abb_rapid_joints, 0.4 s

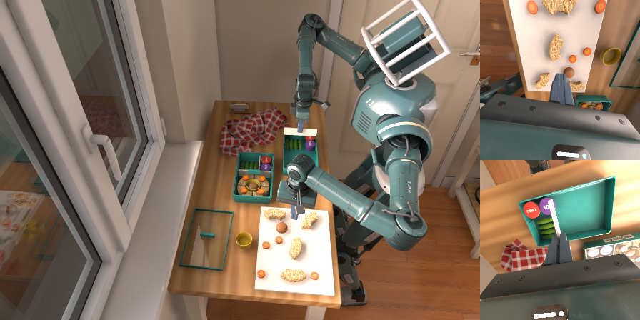R joints 116 24 -106 119 -72 75 90, 339 -47 131, 1 -1 -100, 1 100 -1, 3. L joints 87 84 -73 115 -85 102 -70, 365 398 151, 1 0 -100, 98 -20 1, 0. Torso joints 416. Base. Camera 438 1136 1099, 9 -71 -70, -100 -10 -3
T_ROB_R: MoveAbsJ [115.8,23.9,-106.3,119.2,-72.1,74.7,90.1], vmax, fine, tool0;
T_ROB_R: g_MoveTo 2.5;
T_ROB_L: MoveAbsJ [86.7,83.7,-73.3,114.7,-84.7,101.8,-69.8], vmax, fine, tool0;
T_ROB_L: g_MoveTo 0.0;
Set_torso [416.1];
Set_base [0.0,0.0,0.0];

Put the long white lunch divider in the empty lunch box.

T_ROB_R: MoveAbsJ [111.5,21.5,-110.7,120.3,-78.5,69.8,93.7], vmax, fine, tool0;
T_ROB_R: g_MoveTo 0.0;
T_ROB_L: MoveAbsJ [86.7,83.7,-73.2,114.7,-84.6,101.8,-69.8], vmax, fine, tool0;
T_ROB_L: g_MoveTo 0.4;
